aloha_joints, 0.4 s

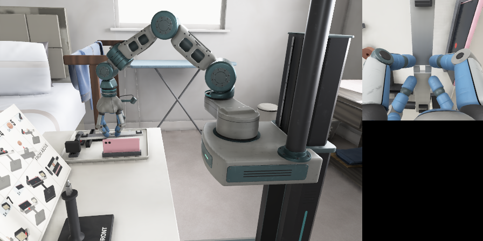R joints 80 -68 43 91 0 46 -65, 518 -259 87, 1 -1 -100, 62 79 0, 39, tips 0 -29 156, 29 0 156, 0 29 156, -29 0 156. Torso joints 588. Base. Camera 324 803 533, -9 -93 -35, -100 9 2
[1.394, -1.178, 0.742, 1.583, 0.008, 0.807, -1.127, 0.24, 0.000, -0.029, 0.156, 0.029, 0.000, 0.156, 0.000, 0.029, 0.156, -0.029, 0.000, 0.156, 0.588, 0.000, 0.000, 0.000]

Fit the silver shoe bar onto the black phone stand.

[1.330, -1.242, 0.528, 1.657, 0.006, 0.953, -0.818, 0.15, 0.000, -0.014, 0.149, 0.005, 0.000, 0.144, 0.000, 0.005, 0.144, -0.004, 0.000, 0.143, 0.588, 0.000, 0.000, 0.000]
